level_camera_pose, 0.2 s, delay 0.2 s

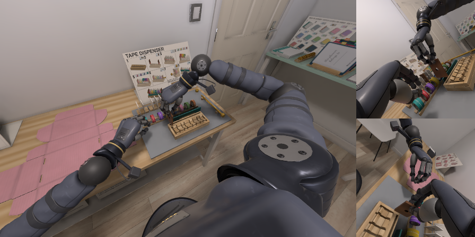R -36 372 365, -16 99 4, -88 -13 -46, 1, tips 15 38 124, 24 54 126, 6 54 125, -10 43 56, -22 42 51. L -132 395 300, 26 70 66, -24 71 -66, 5, tips 15 -36 125, 21 -57 125, 4 -57 126, -13 -58 122, -28 -59 109. Base. Head -34 49. Camera 514, 0 75 66, 100 0 0
R491593341484599504412487454001t500500500i500500500m500500500r500500500l500500500 L467599325526570566476571434005t500500500i500500500m500500500r500500500l500500500 B500500500 E500500

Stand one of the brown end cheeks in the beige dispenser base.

R496595334479598503413483454000t502518493i497490496m499491496r500501500l501499500 Lm500501499r500499500
